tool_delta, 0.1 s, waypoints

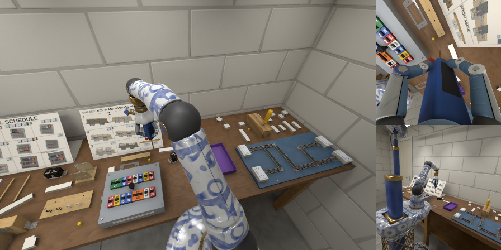R -197 522 515, 2 100 -1, 72 -1 70, 35, tips 0 -20 144, 25 14 145, -26 8 145. Base. Camera 1624, 0 67 74, 100 0 0

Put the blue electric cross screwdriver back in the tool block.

R492554498500499514482t500522488i465481477m536486477 B500500500
